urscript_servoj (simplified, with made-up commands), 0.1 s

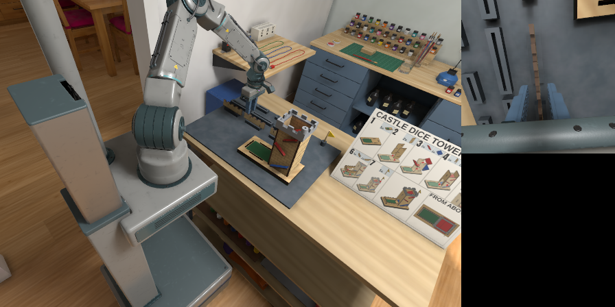R joints -44 52 -45 101 48 48 61, 571 115 86, 0 0 -100, -100 -8 0, 26. Torso joints 560. Base. Camera -187 -489 754, 52 48 -71, 73 -67 9
servoj([-0.7762, 0.9062, -0.7882, 1.7646, 0.8415, 0.8427, 1.0710])
rq_move(194)
set_torso([0.560])
set_base([0.000, 0.000, 0.0000])

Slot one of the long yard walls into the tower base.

servoj([-0.7761, 0.9171, -0.7772, 1.7588, 0.8510, 0.8334, 1.0739])
set_base([0.000, 0.000, -0.0002])
